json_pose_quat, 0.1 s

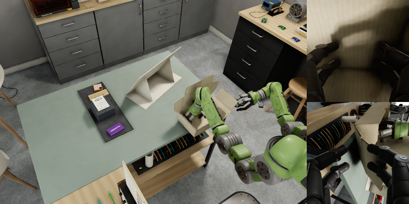R 545 -201 921, 26 87 -42, 11 40 91, 32, tips 18 -24 146, 18 24 146, -18 25 146, -18 -24 146. L 632 81 880, 13 0 -99, -5 100 -1, 66, tips 18 41 146, 18 -40 146, -18 -40 146, -18 41 147. Base. Camera -27 791 2075, 57 -35 -75, -51 -86 1
{"right": {"position": [0.545, -0.201, 0.921], "rotation": [0.080, 0.117, 0.833, 0.535], "gripper": 0.032, "thumb": [0.018, -0.024, 0.146], "index": [0.018, 0.024, 0.146], "middle": [-0.018, 0.025, 0.146], "ring": [-0.018, -0.024, 0.146]}, "left": {"position": [0.632, 0.081, 0.880], "rotation": [0.063, -0.025, 0.998, -0.002], "gripper": 0.066, "thumb": [0.018, 0.041, 0.146], "index": [0.018, -0.040, 0.146], "middle": [-0.018, -0.040, 0.146], "ring": [-0.018, 0.041, 0.147]}, "base": [0.000, 0.000, 0.000]}

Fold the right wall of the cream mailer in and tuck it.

{"right": {"position": [0.554, -0.169, 0.951], "rotation": [0.051, 0.084, 0.868, 0.487], "gripper": 0.041, "thumb": [0.018, -0.029, 0.146], "index": [0.018, 0.029, 0.146], "middle": [-0.018, 0.035, 0.146], "ring": [-0.018, -0.029, 0.146]}, "left": {"position": [0.629, 0.081, 0.858], "rotation": [0.063, -0.027, 0.998, 0.002], "gripper": 0.089, "thumb": [0.018, 0.046, 0.148], "index": [0.018, -0.059, 0.147], "middle": [-0.018, -0.041, 0.146]}}
